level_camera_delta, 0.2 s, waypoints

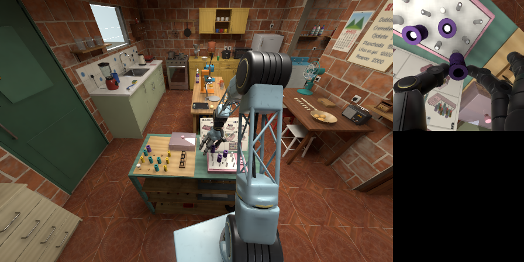R 129 745 684, -7 100 -4, -88 -8 -47, 27, tips 0 -27 175, 30 95 176, 0 24 178, -30 95 176. Base. Head -15 41. Camera 1765, 0 65 76, 100 0 0

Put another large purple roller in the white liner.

R500509500501500499485t500516495i500500500m500477491r500500500 B500500500
